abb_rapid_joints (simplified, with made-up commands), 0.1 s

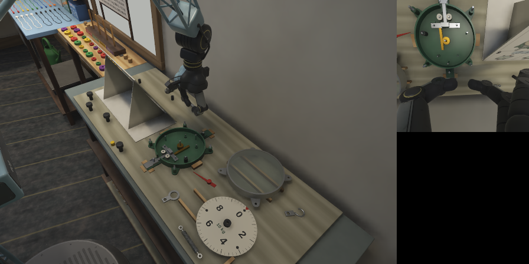R joints 18 45 24 104 -23 36 -67, 720 16 139, 1 6 -100, 8 100 6, 20, tips 0 -23 158, 30 122 159, 0 21 161, -30 124 157. Torso joints 632. Camera 268 -573 722, 46 56 -69, 78 -63 1
MoveAbsJ [18.1,44.7,24.0,104.2,-23.3,35.7,-66.7], v10, fine, tool0;
g_MoveTo 20.4;
Set_thumb [0.0,-23.1,158.2];
Set_index [30.3,122.4,159.1];
Set_middle [0.0,20.6,160.6];
Set_ring [-30.3,124.3,157.0];
Set_torso [632.3];

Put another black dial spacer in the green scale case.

MoveAbsJ [10.5,47.3,20.9,101.1,-21.7,34.5,-56.5], v400, fine, tool0;
g_MoveTo 20.5;
Set_thumb [0.0,-23.2,158.1];
Set_index [30.3,125.4,156.4];
Set_middle [0.0,20.7,160.5];
Set_ring [-30.3,124.0,157.4];
